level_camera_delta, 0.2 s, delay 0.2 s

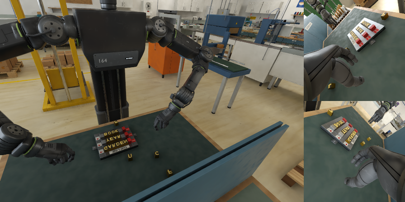R -323 520 350, 0 100 0, 90 0 43, 38, tips 13 14 105, 20 64 105, 5 64 105, -8 34 56, -18 33 50. L 79 520 563, 0 100 0, 89 0 45, 38, tips 13 -14 104, 20 -65 106, 5 -65 105, -8 -34 55, -18 -33 50. Base. Camera 1474, 3 54 84, 100 -5 0

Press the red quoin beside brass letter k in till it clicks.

R500500500500500500501t500500500i500499500r500500500l500500500 L506501499500500500501t500500500i500500500m500500500r500500500l500500500 B500500500
